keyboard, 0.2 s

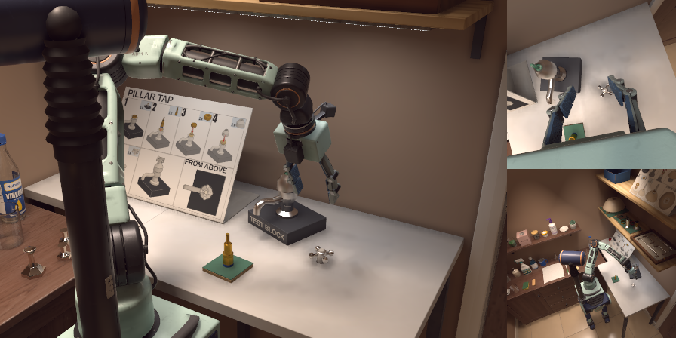R 135 524 1115, 24 91 35, 83 0 -56, 75. Base. Camera 689, 0 39 92, 100 0 0

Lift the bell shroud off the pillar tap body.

> a15 r23 w35 e1
